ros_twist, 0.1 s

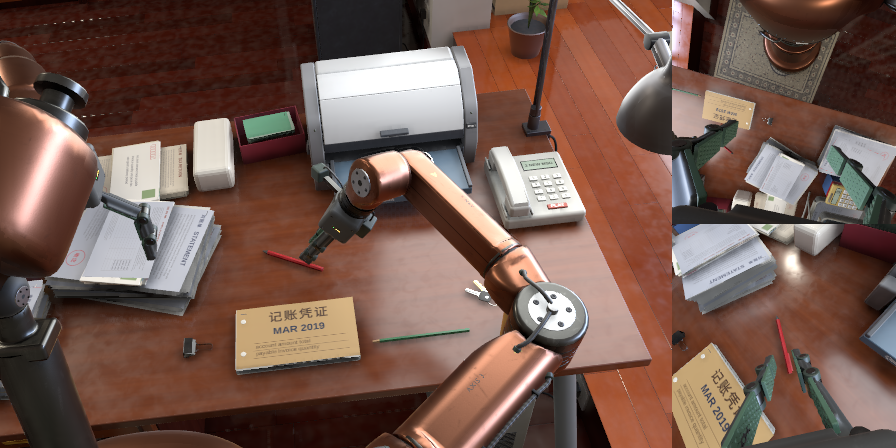R 734 -229 808, 26 45 -85, 87 -50 0, 30. L 494 58 1100, 0 0 -100, 0 100 0, 138. Camera -160 -258 1810, 69 -1 -73, -9 -99 -7

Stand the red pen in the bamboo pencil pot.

right_twist: {linear: {x: 0.000, y: -0.005, z: -0.110}, angular: {x: 0.00, y: 0.00, z: 0.00}}
right_gripper: {position: 0.030}
left_twist: {linear: {x: 0.000, y: 0.000, z: 0.000}, angular: {x: 0.00, y: 0.00, z: 0.00}}
left_gripper: {position: 0.138}
